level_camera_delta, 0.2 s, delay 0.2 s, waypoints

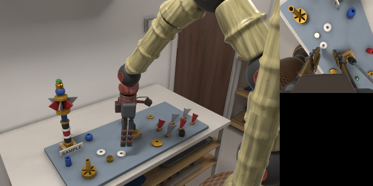R -53 599 796, -7 100 0, -17 -1 99, 49. Base. Camera 1471, 0 44 90, 100 -1 0

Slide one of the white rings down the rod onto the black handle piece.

R482516484501494493500 B499500500
